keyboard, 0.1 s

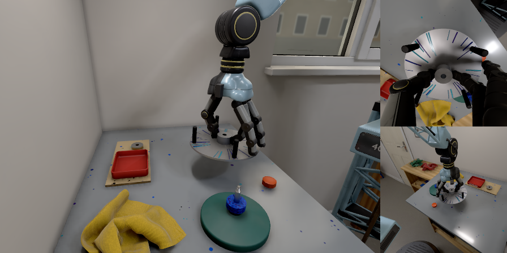R 107 237 522, -1 100 0, 80 0 -60, 35, tips 0 -31 175, 30 96 176, 0 28 177, -30 95 176. Camera 361, 1 38 92, 100 -3 0

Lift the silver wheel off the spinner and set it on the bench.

> f17 w13 x15
